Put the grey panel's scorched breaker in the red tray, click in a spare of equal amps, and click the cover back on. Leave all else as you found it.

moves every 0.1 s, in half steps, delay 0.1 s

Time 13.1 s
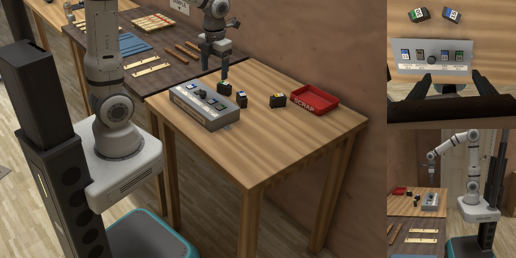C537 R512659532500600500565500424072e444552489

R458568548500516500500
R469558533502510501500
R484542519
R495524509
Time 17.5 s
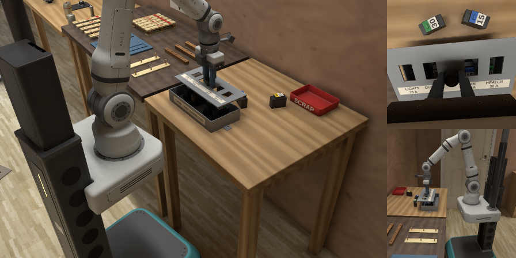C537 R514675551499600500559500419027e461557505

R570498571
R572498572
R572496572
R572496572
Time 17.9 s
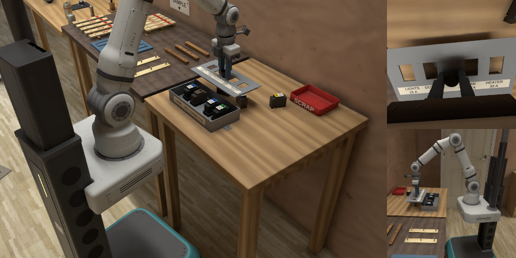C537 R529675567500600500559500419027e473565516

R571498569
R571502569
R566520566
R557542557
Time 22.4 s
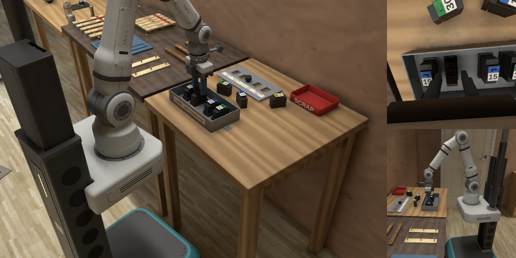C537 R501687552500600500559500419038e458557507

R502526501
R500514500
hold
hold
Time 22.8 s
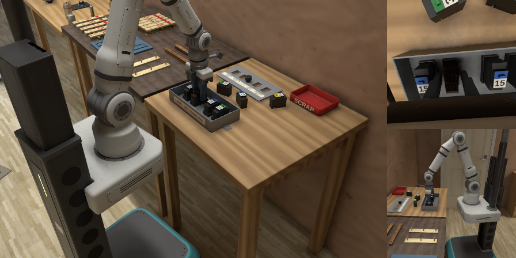C537 R500692552500600500559500419038e462559511

R502500501500500500462
R502500501
hold
hold
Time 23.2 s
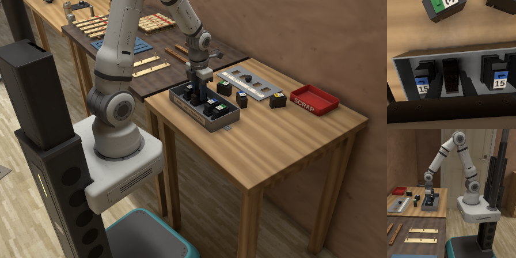C537 R501692552499600500559500419025e462559511

hold
hold
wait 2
R500492500
R500484500
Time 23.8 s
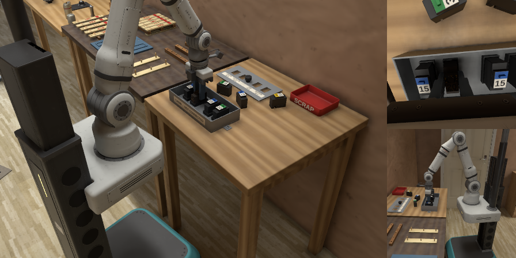C537 R501692552499600500559500419024e462559511

R500476500
R498474499
R500472500
R500466500
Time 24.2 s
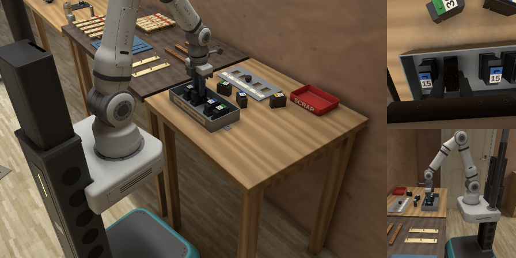C537 R501686552500600500559500419024e458557507

R499456497
R499450497
R500456500
R500472500
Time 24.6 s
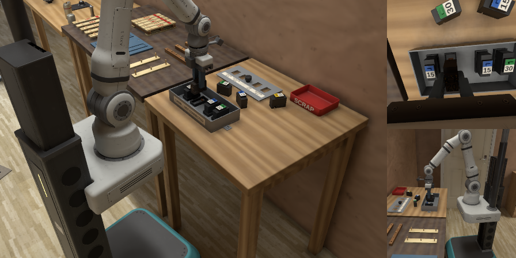C537 R501677552500600500559501419024e453555502

R500488500
hold
hold
hold
R512498500
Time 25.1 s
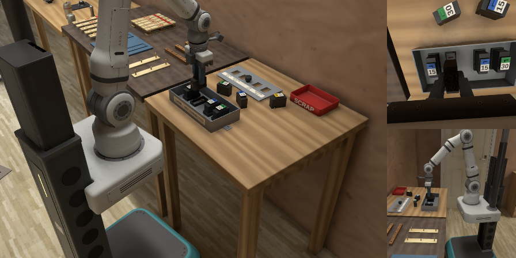C537 R501675552499600500559500419024e453555501

R528498500
R554500499
R576502496
R594500494
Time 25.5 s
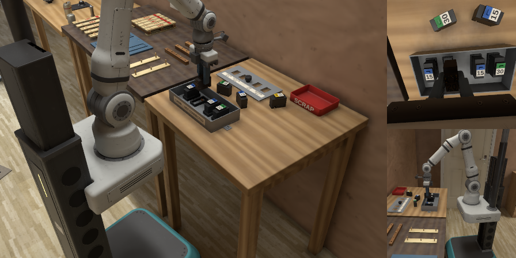C537 R509675552499600500559501419024e459556504

R602500495
R604500496499500497500
R604500496
R604498496
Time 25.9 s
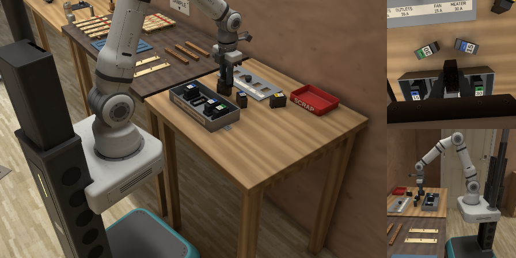C537 R531676551500600500559500419024e472562508

R605500494
R605500494
R604500496
R604500496
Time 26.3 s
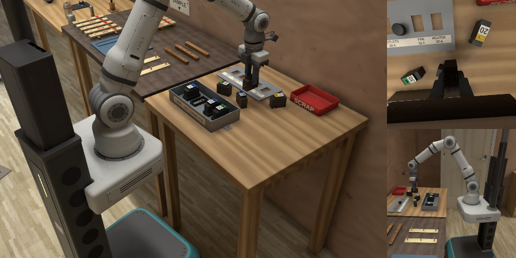C537 R555676550500600500559500419024e487570511

R604500496
R604498496
R604500496
R604500496
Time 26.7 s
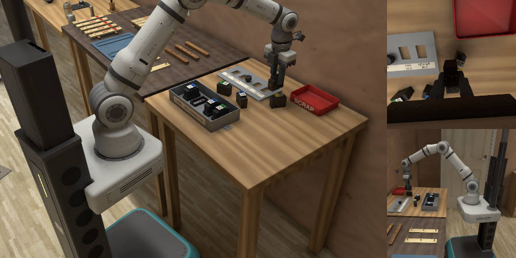C537 R578676549500600500559500419024e502583513

R604500496
R602504495
R600516496
R578540497
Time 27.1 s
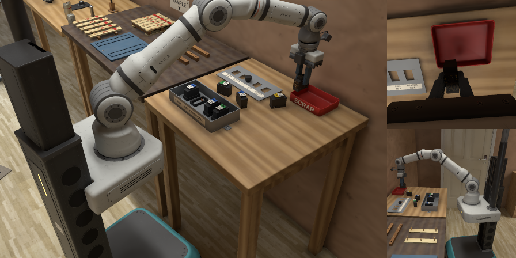C537 R601677548500600500559500419024e518604515

R551562500
R525558501501500498500
R509544501
R501528498
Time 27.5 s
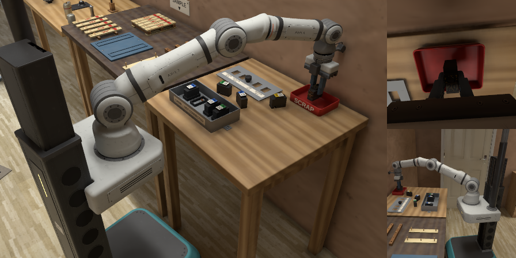C537 R610689548500600500559500419024e524617516

R500520500
R500508500
hold
hold
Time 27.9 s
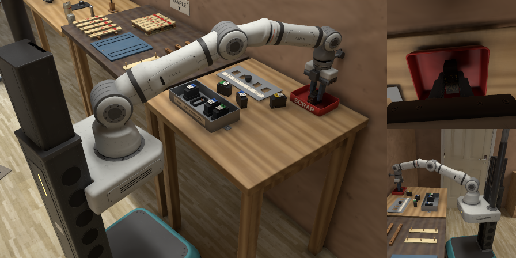C537 R610693548500600500559500419024e524618516

hold
R500502500
R500504500
hold
hold
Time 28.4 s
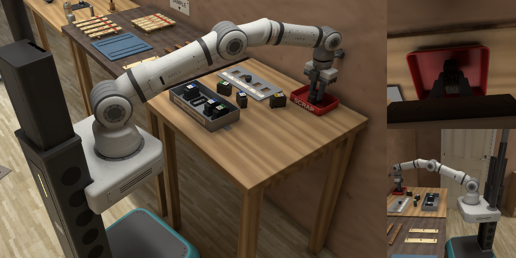C537 R610693548500600500559500419024e524618516

R500500500500500500517
R500498500
hold
hold
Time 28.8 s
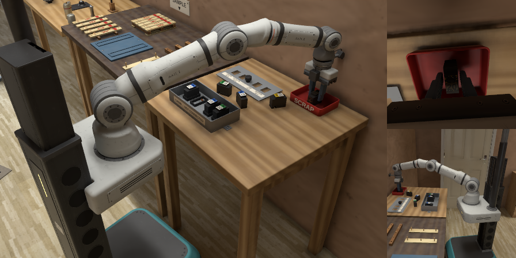C537 R610693548500600500559500419041e524618516

hold
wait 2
R500486500
R498472499
R496450500
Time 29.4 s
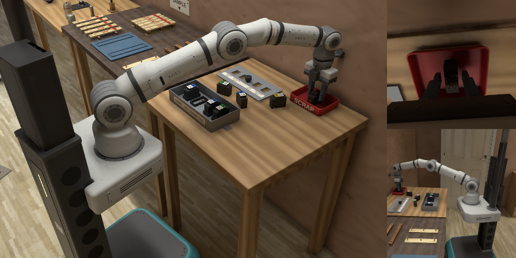C537 R610691548500600500559500419041e524617516

R491436499500494500505
R482442499500470500500
R471458497500448500500
R471476497500438500500
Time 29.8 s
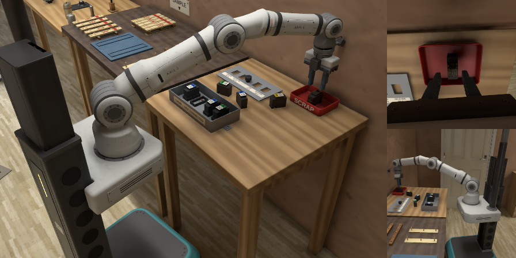C537 R608679548500600500571500429046e520608515

R474486497500434500500
R476492498499434502500
R475492499502434501500
R475494499502434501500
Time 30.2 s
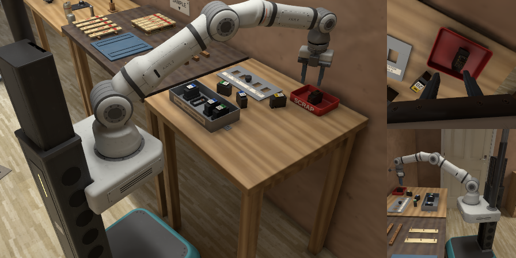C537 R602676547500600500596500471046e516600514

R474496497500434500500
R473498498500432500500
R473498498500432500500
R474498497500434500500
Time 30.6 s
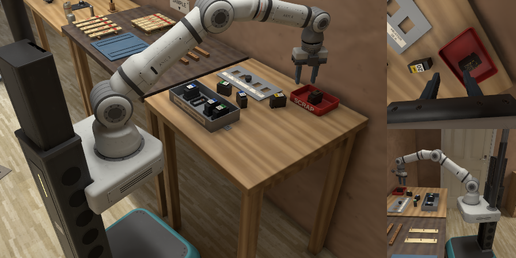C537 R597676547500600500599500516046e512595513

R476500498500434500500
R475500499500434500500
R473502498500434500500
R474500497499434502500
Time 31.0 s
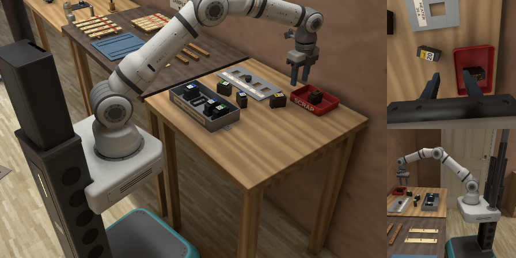C537 R591676546500600500579500561046e508590513

R474500497499434502500
R475502499502434501500
R473502498502434501500
R474502497500434500500
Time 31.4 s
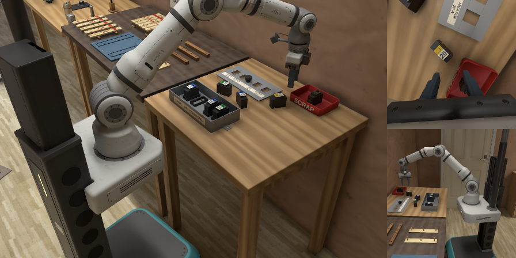C537 R585676546500600500533500594046e504584512

R471504497500434500500
R466508499500440500500
R463512497500450500500
R473514498500472500500
